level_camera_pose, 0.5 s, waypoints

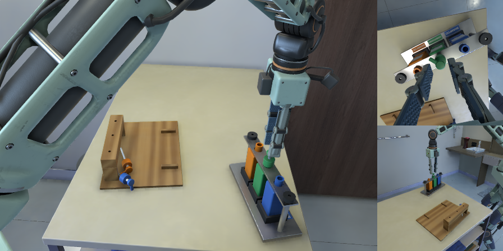R 196 442 570, 0 100 0, 0 0 -100, 33. Base. Camera 623, 1 57 82, 100 -2 0
R549610392500600500500500400033 B500500500

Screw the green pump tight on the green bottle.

R549619392500600500575500434034
